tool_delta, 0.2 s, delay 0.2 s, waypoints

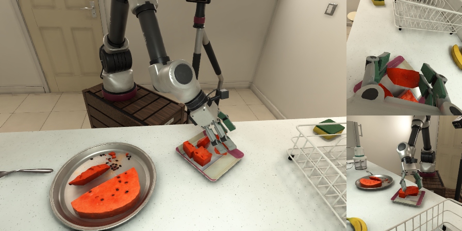R 186 415 454, 67 72 -17, -23 -2 -97, 78. Camera 1412, 3 60 80, 100 -5 0

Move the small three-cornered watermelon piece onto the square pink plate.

R483497532500499500494
